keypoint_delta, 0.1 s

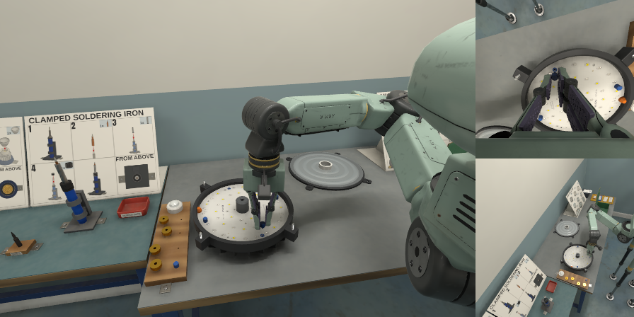R 45 391 431, 0 100 0, -100 0 9, 11. Base. Camera 493, -2 47 88, 100 4 0

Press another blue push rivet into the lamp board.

R500516499490500501511500499 B500500500
